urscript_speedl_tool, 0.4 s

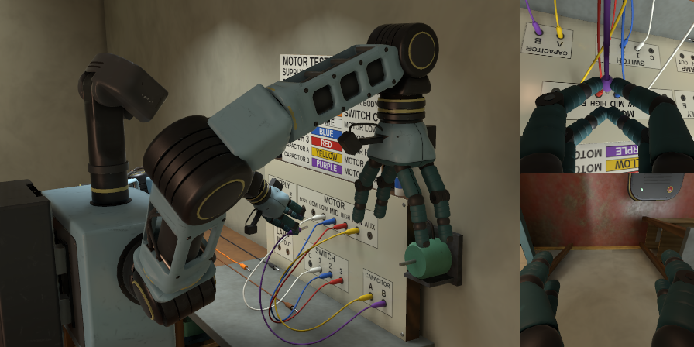R 174 247 854, 0 100 0, -46 0 89, 112, tips 19 -66 131, 19 66 131, -19 66 131, -19 -66 131. L 67 439 1535, 56 65 51, -67 0 74, 6, tips 18 10 130, 19 -12 131, -19 -6 129, -19 6 129. Base. Camera 691, -1 20 98, 100 3 0

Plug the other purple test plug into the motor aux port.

speedl(in_tool([0.000, -0.001, 0.000, 0.00, 0.00, 0.00]), a=5) # right
rq_move(0) # right
set_thumb([0.000, 0.000, 0.000]) # right
set_index([0.000, 0.000, 0.000]) # right
set_middle([0.000, 0.000, 0.000]) # right
set_ring([0.000, 0.000, 0.000]) # right
speedl(in_tool([-0.037, -0.151, 0.069, 0.29, 0.02, 0.23]), a=5) # left
rq_move(255) # left
set_thumb([0.000, 0.000, 0.000]) # left
set_index([0.000, 0.000, 0.000]) # left
set_middle([0.000, 0.000, 0.000]) # left
set_ring([0.000, 0.000, 0.000]) # left
set_base([0.000, 0.000, 0.000])
